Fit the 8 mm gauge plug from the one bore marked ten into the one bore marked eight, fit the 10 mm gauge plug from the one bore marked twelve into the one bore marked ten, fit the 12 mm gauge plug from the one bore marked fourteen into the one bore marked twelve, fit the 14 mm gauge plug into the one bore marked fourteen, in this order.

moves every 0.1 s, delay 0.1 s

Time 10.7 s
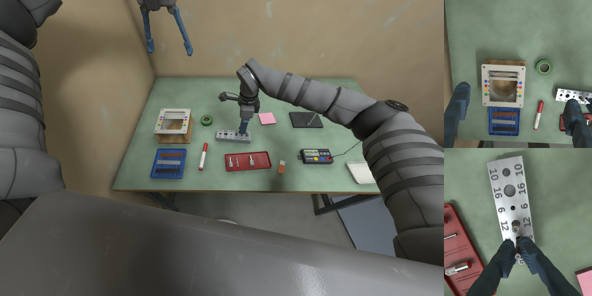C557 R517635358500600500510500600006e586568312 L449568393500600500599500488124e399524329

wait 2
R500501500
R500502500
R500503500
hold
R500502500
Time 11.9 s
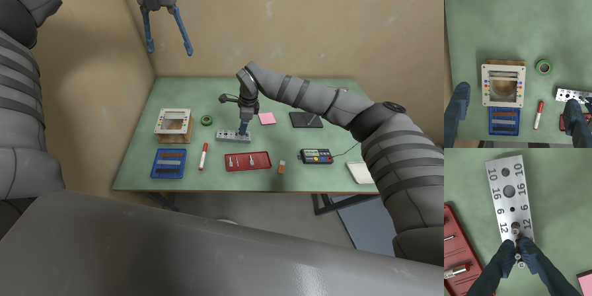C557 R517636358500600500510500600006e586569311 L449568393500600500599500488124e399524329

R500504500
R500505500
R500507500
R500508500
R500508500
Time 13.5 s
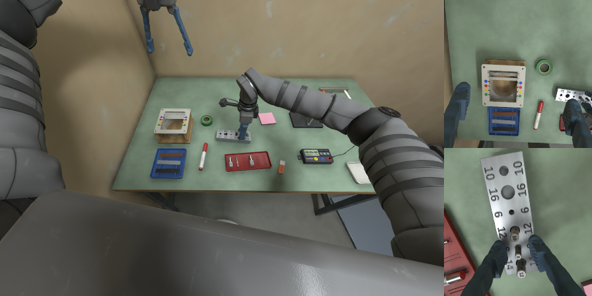C557 R517641358500600500510500600030e586572311 L449568392500600500599500488124e399524329

R500487500
R499481500
R498479500e499491503
R493482501
R489487501
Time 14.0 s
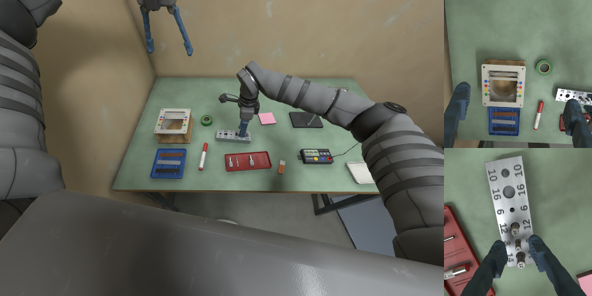C557 R516634358500600500510500600030e586569311 L449568392500600500599500488124e399524329

R484494502
R483500501
R488502501
hold
hold
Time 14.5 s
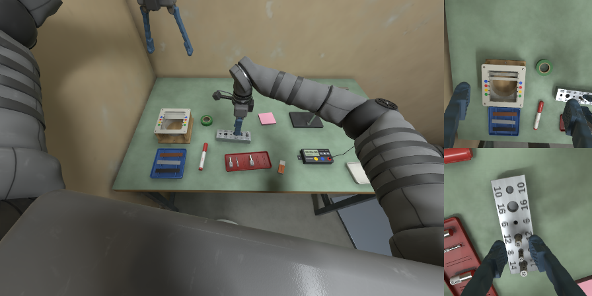C557 R511633359500600500510500600030e581568313 L449568392500600500599500488124e399524329

hold
R499509500
R499517500
R500522500
R500520500
R500513500
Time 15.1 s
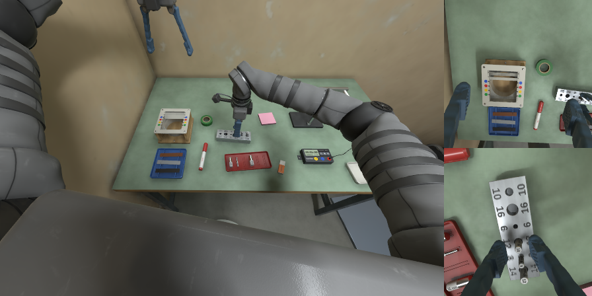C557 R511638359500600500510500600030e580572313 L449568393500600500599500488124e399524329

hold
hold
R500501500500500500470
R500500500
hold
hold
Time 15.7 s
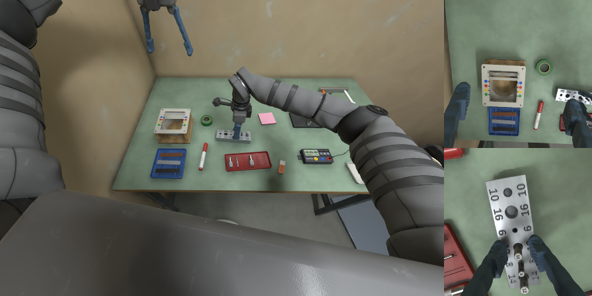C557 R511641359500600500510500600030e580573312 L449568393500600500599500488124e399524329

hold
hold
hold
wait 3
R500493500
R500485500
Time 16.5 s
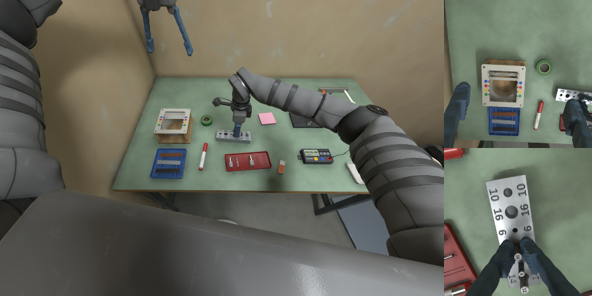C557 R511641359500600500510500600008e580572312 L449568393500600500599500488124e399524329

R499477500
R497475500
R490479501
R480485502e482493506
R467492504e469497508
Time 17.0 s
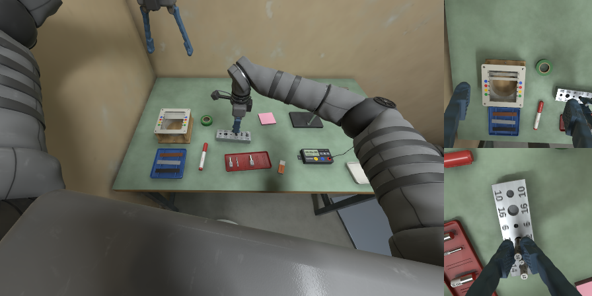C557 R508632359500600500510500600008e578567314 L449568392500600500599500488124e399524329

R459497504e461500509
R458502504e460501507
R464505503e466503505
R477509502501500500500e477506502
R488512501
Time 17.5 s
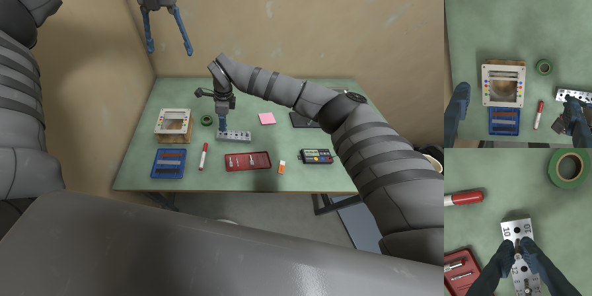C557 R493632361500600500510500600008e564567317 L449568393500600500599500488124e399524329

R496510501
hold
hold
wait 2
R500501500
R500502499
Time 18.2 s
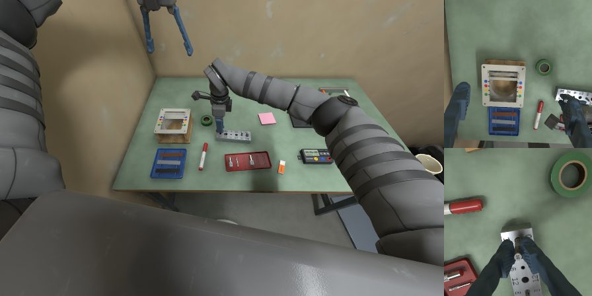C557 R492635361500600500510500600008e563569317 L449568392500600500599500488124e399524329

hold
R500502500
R500502500
R500503500
R500503500
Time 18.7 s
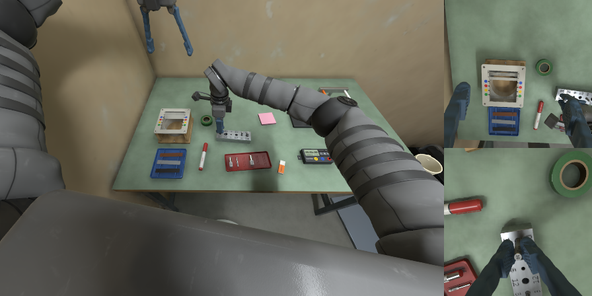C557 R492636361500600500510500600008e563570316 L449568393500600500599500488124e399524329

R500503500
R500503500
R500503500
R500503500
R500505500
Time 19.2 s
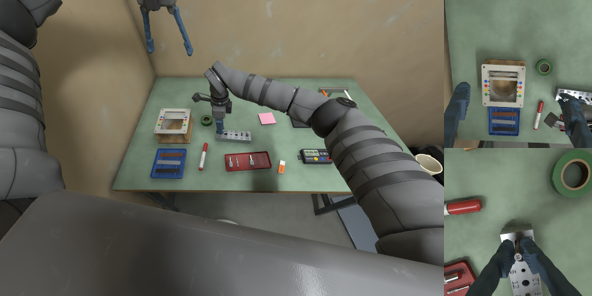C557 R492637361500600500510500600008e563571316 L449568393500600500599500488124e399524329

R500506500
R500507500
R500508500
R500508500
R500507500
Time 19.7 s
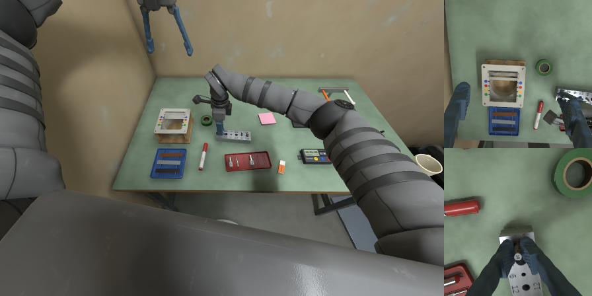C557 R492640361500600500510500600008e562572316 L449568393500600500599500488124e399524329

hold
hold
hold
R500501500500500500522
hold
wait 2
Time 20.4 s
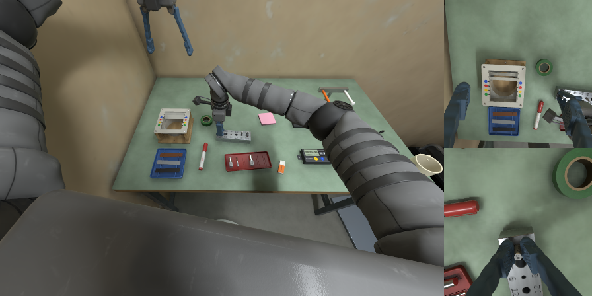C557 R492641361500600500510500600010e562573316 L449568393500600500599500488124e399524329

hold
hold
R500497500
R500491500
R500484500
R501479500
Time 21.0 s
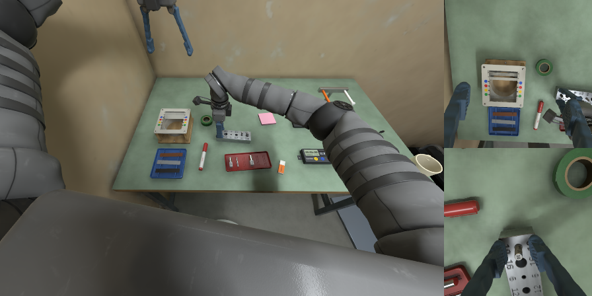C557 R492640361500600500510500600030e563571316 L449568392500600500599500488124e399524329

R507480499
R516485498
R530491497
R544494496e541499493
R554497495e549501489
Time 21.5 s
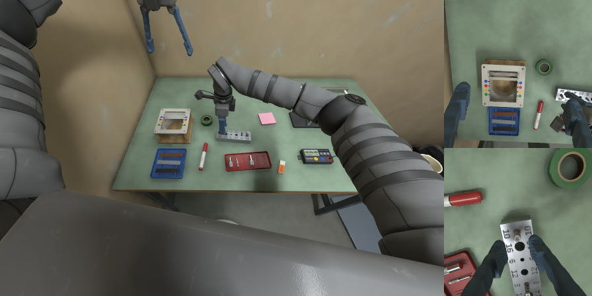C557 R498633360500600500510500600030e571568316 L449568393500600500599500488124e399524329

R558500494e552502486
R555502494e547501485
R548503495
R535503496
R520502498
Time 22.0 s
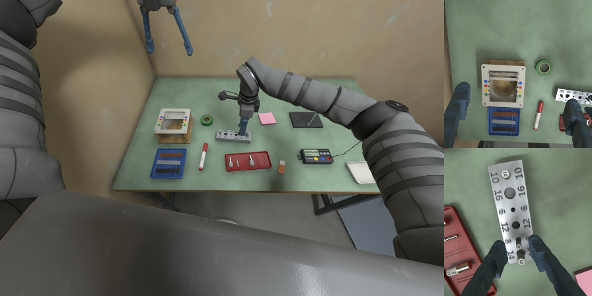C557 R520633358500600501510499600030e590568310 L449568392500600500599500488124e399524329

R508501499
hold
hold
hold
R500508500
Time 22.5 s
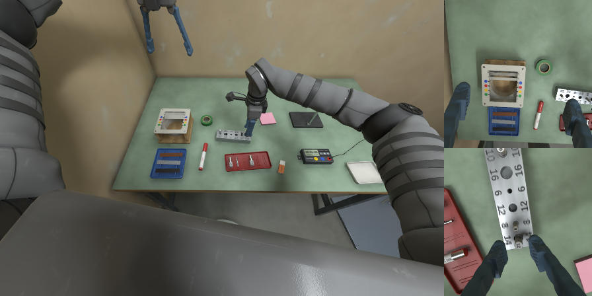C557 R523634358500600500510500600030e591568309 L449568392500600500599500488124e399524329

R500516501
R500522500
R500520500
R500513500
hold
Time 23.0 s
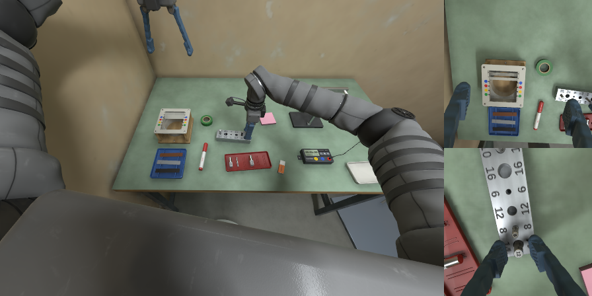C557 R523640358500600500510500600030e591572309 L449568392500600500599500488124e399524329

hold
R500501500500499500470
hold
hold
hold
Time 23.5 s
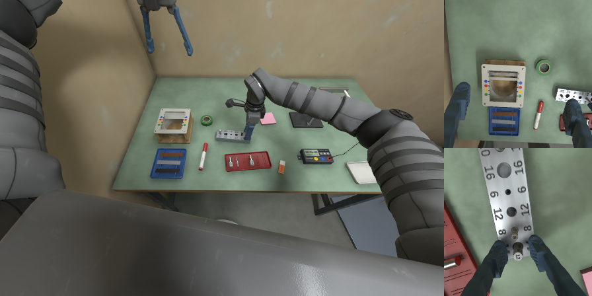C557 R523641358500600500509500600012e591572309 L449568393500600500599500488124e399524329

hold
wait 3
R500492500
R500485500
R500477500
R500474500
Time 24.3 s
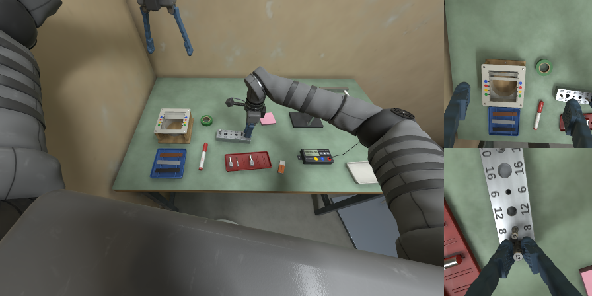C557 R523638358500600500509500600010e591570309 L449568392500600500599500488124e399524329

R499471500
R497472500
R487476501e490489506
R477484502
R468494503
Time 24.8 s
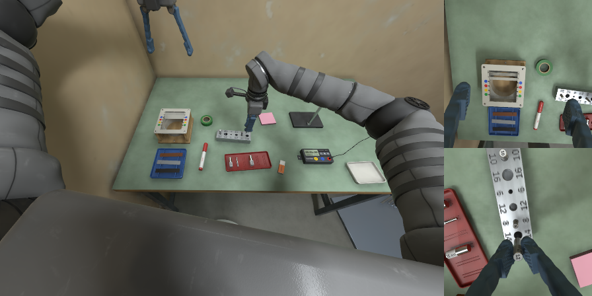C557 R521627358500600500509500600010e589564311 L449568392500600500599500488124e399524329

R467503504
R475513503
R486520501
R495523500
R499521500
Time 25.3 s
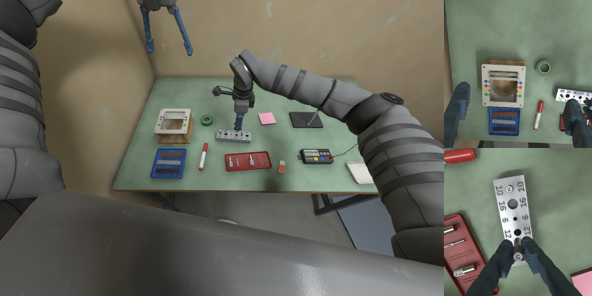C557 R511631359500600500509500600010e581567314 L449568393500600500599500488124e399524329

R499514500
hold
hold
hold
hold
R500501500
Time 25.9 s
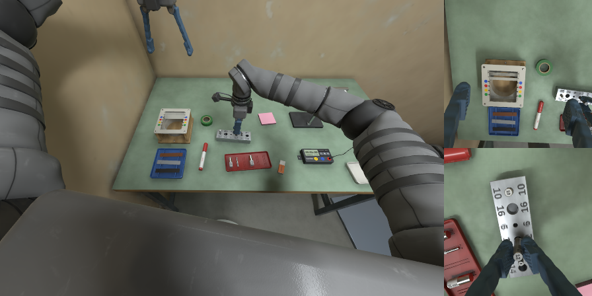C557 R511635359500600500509500600010e580569313 L449568393500600500599500488124e399524329

R500502500500501500500
R500503500
hold
R500502500
R500502500
R500503500
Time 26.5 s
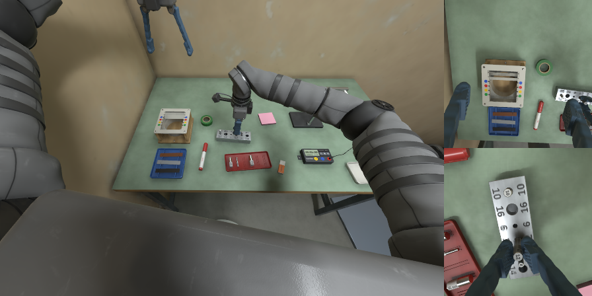C557 R511636359500600500510500600010e580569313 L449568392500600500599500488124e399524329

R500503500
R500503500
R500503500
R500504500
R500506500
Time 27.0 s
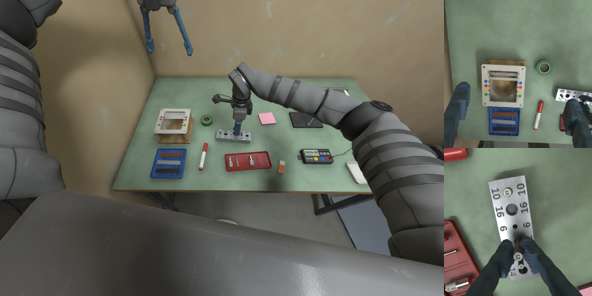C557 R511637359500600500510500600010e580570313 L449568392500600500599500488124e399524329

R500507500
R500508500
R500508500
R500507500
R500505500
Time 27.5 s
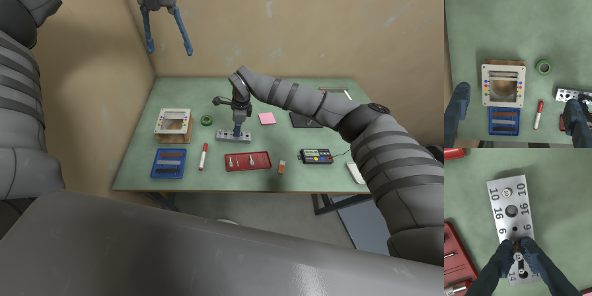C557 R511640359500600500510500600010e580572313 L449568393500600500599500488124e399524329

hold
hold
R500501500500500500520
hold
hold
hold
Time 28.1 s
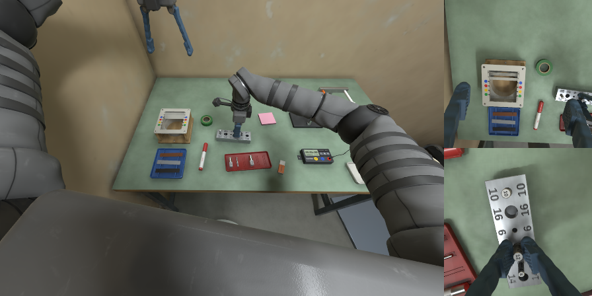C557 R511641359500600500510500600028e580572313 L449568393500600500599500488124e399524329

hold
hold
R500498500
R500488500
R500478499500499500500e501489502
R500473498500494499500e500484503
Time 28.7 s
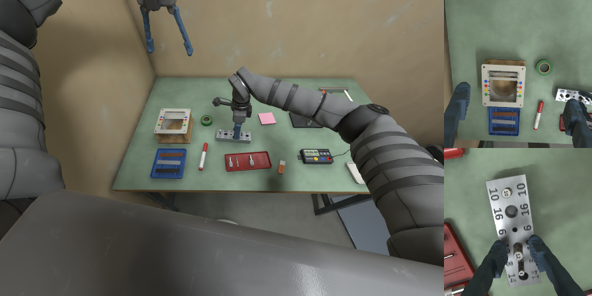C557 R511638359500600500510500600030e580571313 L449568393500600500599500488124e399524329

R500476496500489498500
R499482491500482496500
R497486484500477495487
R496491476500471494500
R495495471501467494500
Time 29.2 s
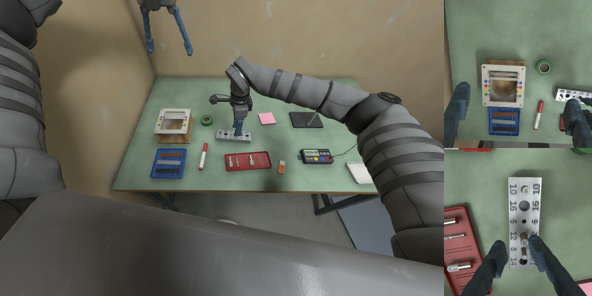C557 R510631354505600501484499599030e581563314 L449568393500600500599500488124e399524329

R495498468502464494500
R495499467502462494500e502488501
R494499466502462494500
R494500466503462494500
R494500465504462495500
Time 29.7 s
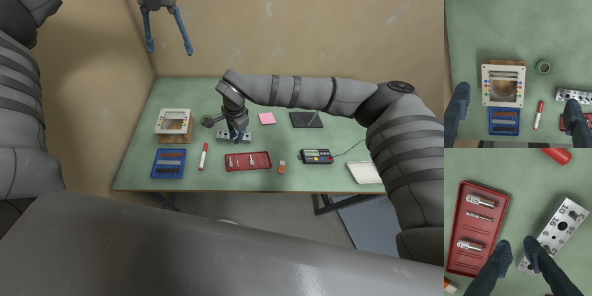C557 R508630341511599510436499577017e581557315 L449568393500600500599500488124e399524329

R494500466504461496500
R493503466504461497500
R493505467504462497500e504494499
R493512470503463498500e504500499
R494516476503465499500e505504498
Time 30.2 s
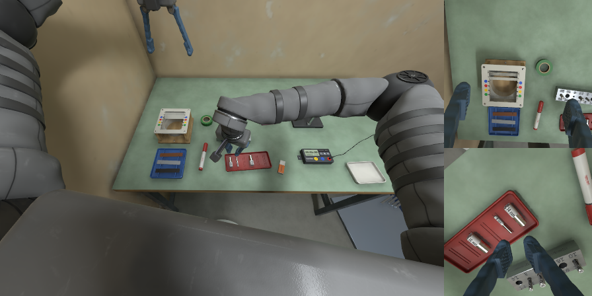C557 R505631327507597522405500532017e583553314 L449568392500600500599500488124e399524329

R496521483503469499500e507507497
R497521489502473500500
R498520494501479500500
R499518496501485500500
R500512499
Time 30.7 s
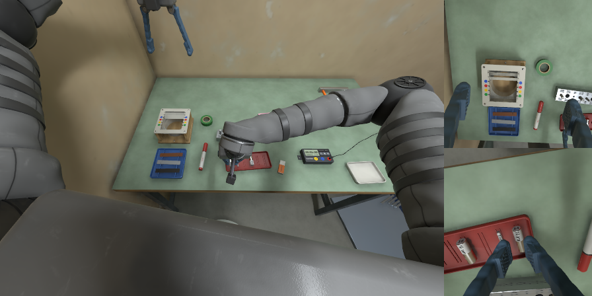C557 R504640322499597526400500495017e585556313 L449568393500600500599500488124e399524329

R500507499500496500500
hold
R500500500
hold
hold
hold
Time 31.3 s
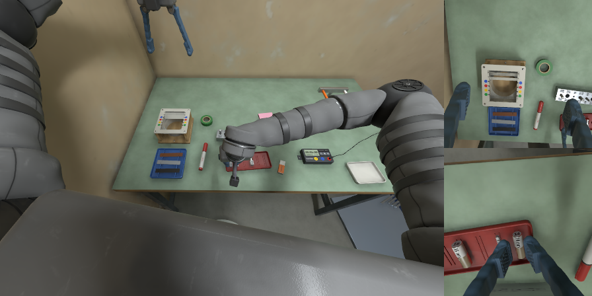C557 R504641322498597526400500491017e586557313 L449568393500600500599500488124e399524329

R500500500
R500502500
R501505500
R501507500
R501508500
R500508500
R500508500
